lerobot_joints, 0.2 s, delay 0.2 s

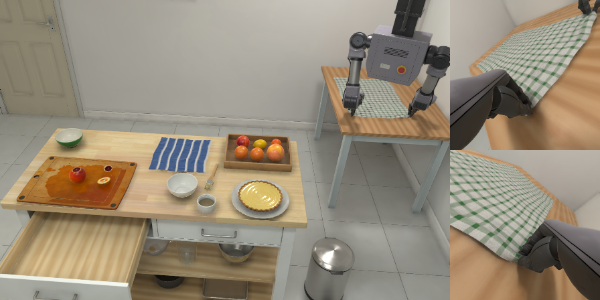R joints 13 -4 69 24 -54 -44, 521 -165 15, -2 5 -100, 82 58 2, 0, tips 15 38 125, 21 51 126, 5 51 124, -11 40 59, -27 38 55. L joints -26 -9 103 1 -39 -6, 315 202 16, 2 -10 -99, -100 0 -2, 5, tips 15 -40 126, 21 -49 125, 5 -69 126, -11 -40 66, -27 -38 60. Torso joints 574. Base. Camera -2305 -168 1452, 71 39 -58, 49 -87 2
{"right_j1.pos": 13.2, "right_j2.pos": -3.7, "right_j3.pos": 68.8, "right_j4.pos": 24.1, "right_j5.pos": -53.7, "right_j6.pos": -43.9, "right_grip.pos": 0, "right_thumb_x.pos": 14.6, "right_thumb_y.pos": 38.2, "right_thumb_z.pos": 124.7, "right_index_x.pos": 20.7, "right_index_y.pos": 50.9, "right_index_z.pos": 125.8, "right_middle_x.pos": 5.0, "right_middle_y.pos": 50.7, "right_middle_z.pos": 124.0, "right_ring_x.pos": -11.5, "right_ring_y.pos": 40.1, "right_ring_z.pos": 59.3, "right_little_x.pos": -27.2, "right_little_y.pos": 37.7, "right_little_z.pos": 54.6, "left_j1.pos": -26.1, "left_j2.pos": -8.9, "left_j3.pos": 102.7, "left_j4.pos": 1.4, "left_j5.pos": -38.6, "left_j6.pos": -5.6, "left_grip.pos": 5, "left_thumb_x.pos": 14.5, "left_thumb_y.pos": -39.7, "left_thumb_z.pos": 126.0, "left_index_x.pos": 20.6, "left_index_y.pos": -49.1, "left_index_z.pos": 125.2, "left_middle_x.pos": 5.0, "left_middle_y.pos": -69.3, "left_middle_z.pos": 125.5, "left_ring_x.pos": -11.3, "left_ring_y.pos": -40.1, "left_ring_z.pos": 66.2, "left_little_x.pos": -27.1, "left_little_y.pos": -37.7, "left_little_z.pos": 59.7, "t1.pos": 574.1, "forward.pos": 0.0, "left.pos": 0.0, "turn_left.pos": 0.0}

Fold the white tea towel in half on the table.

{"right_j1.pos": 13.7, "right_j2.pos": -4.2, "right_j3.pos": 70.2, "right_j4.pos": 22.9, "right_j5.pos": -55.4, "right_j6.pos": -42.7, "right_grip.pos": 0, "right_thumb_x.pos": 17.7, "right_thumb_y.pos": 61.7, "right_thumb_z.pos": 115.6, "right_index_x.pos": 19.7, "right_index_y.pos": 38.1, "right_index_z.pos": 120.8, "right_middle_x.pos": 5.0, "right_middle_y.pos": 43.5, "right_middle_z.pos": 119.9, "right_ring_x.pos": -11.5, "right_ring_y.pos": 41.5, "right_ring_z.pos": 56.3, "right_little_x.pos": -27.2, "right_little_y.pos": 39.0, "right_little_z.pos": 51.7, "left_j1.pos": -25.9, "left_j2.pos": -8.4, "left_j3.pos": 104.9, "left_j4.pos": 2.0, "left_j5.pos": -41.4, "left_j6.pos": -5.2, "left_grip.pos": 0, "left_thumb_x.pos": 17.4, "left_thumb_y.pos": -66.2, "left_thumb_z.pos": 114.3, "left_index_x.pos": 19.6, "left_index_y.pos": -36.7, "left_index_z.pos": 119.7, "left_middle_x.pos": 5.0, "left_middle_y.pos": -57.4, "left_middle_z.pos": 121.5, "left_ring_x.pos": -11.3, "left_ring_y.pos": -40.2, "left_ring_z.pos": 62.2, "left_little_x.pos": -27.1, "left_little_y.pos": -37.7, "left_little_z.pos": 56.3, "t1.pos": 573.6, "forward.pos": -0.2, "left.pos": 0.1, "turn_left.pos": 0.0}
